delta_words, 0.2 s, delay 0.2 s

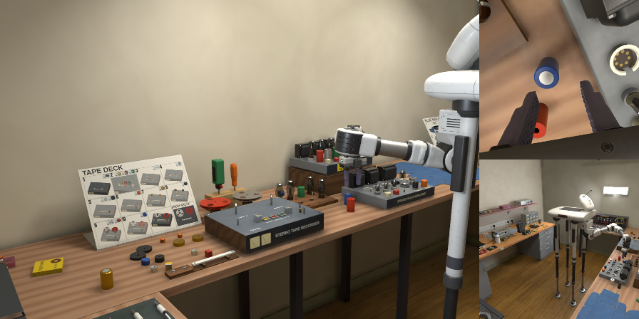R 484 509 1843, 0 100 0, 95 0 32, 48. Base. Camera 610, -1 21 98, 100 3 0

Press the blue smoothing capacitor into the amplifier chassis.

R left 18 down 20 away 3 cw 3 B500500500
